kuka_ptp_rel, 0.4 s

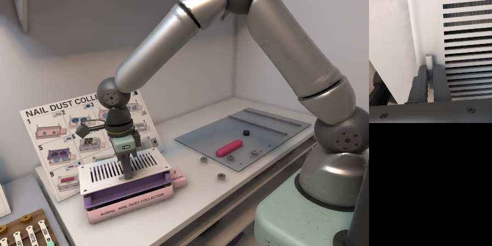R joints -26 33 22 100 -16 50 -18, 425 355 119, 0 0 -100, 96 -28 0, 7. Torso joints 498. Base. Camera -107 587 492, 71 -59 -39, -66 -75 -5

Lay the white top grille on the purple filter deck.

PTP_REL {A1 -0.26, A2 0.91, A3 -0.35, A4 0.38, A5 -0.46, A6 -1.25, A7 0.36}
GRIP(0.0)
